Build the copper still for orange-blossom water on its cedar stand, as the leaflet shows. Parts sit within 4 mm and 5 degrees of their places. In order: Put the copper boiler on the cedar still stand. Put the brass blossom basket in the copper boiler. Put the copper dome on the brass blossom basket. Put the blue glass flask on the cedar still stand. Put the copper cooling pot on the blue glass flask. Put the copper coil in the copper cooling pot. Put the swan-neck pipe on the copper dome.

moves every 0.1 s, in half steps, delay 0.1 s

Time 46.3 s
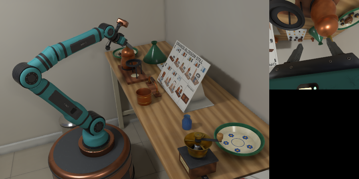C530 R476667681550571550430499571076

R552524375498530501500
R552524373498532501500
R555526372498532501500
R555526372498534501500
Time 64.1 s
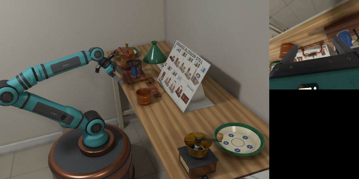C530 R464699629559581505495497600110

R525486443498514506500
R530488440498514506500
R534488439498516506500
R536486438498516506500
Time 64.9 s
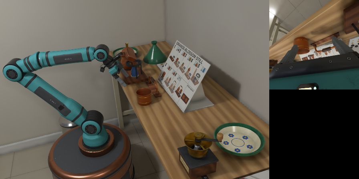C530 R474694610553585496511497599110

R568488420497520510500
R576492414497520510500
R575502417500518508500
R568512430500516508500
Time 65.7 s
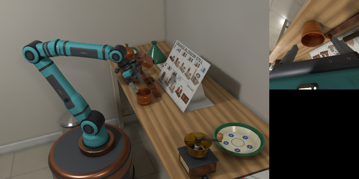C530 R493696590544589488527500596110

hold
hold
R500500500
hold
hold
R499500498
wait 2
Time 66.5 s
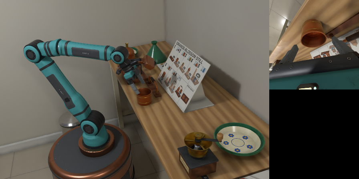C530 R494696590543589487528500596110

hold
R507512496
R514526494
R524542490
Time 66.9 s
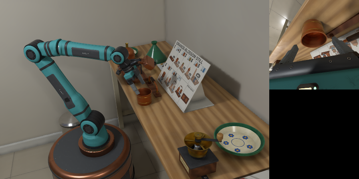C530 R495698589543589487528500596110

R527550491
R523548492
R519538493
R512524495
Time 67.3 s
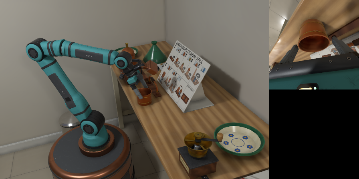C530 R499706588543589487528500596110

hold
hold
hold
hold
R498498499500500500471
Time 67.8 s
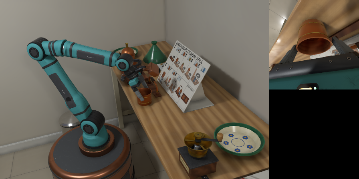C530 R500707588543589487528500596110

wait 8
R498496499
hold
hold
R498482501500498500500
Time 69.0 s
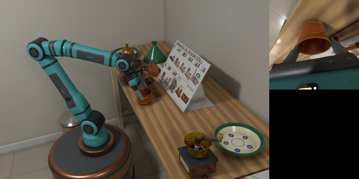C530 R500707588543589487528500596093

R497464503500494500500
R496434513500488500500
R493408525500482500500
R491388547501476498500
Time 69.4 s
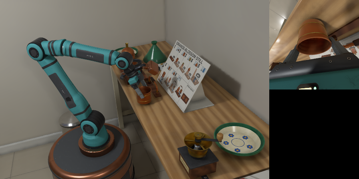C530 R499701589544589489524500597093

R486384571501470498500
R482392593501464498500
R479406610500462500500
R477422625502460501500
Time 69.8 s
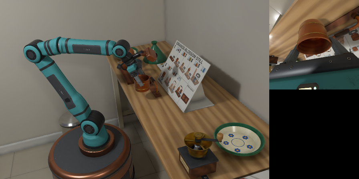C530 R498686598545589495511500599093

R475436634502460501500
R475448640502458501500
R474452644502458501500
R474456644502458501500
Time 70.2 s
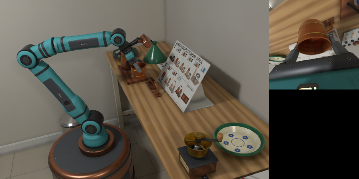C530 R494675618545589504490501599093

R473458646502458501500
R471462646502458501500
R473466646502460501500
R472478644502464501500
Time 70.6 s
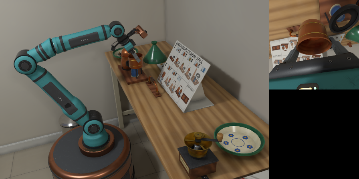C530 R489668643542589515465501594093

R474494636504468501500
R478516616504474501500
R483534589502478501500
R488540557502484501500
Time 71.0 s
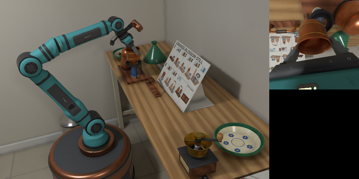C530 R486667663539589522450500587093

R493538531
R496526513502494501500
hold
hold
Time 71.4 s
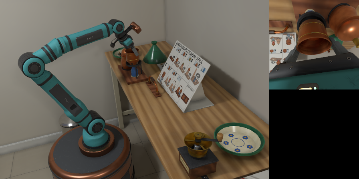C530 R485673668538589525445500584093

hold
hold
R500504500498500499500
R502512501498500501500
R504516501
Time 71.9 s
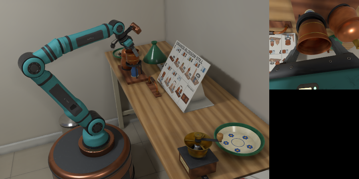C530 R485674668537589525445500583093

R501518502
R499516502
R498514499
R498508499
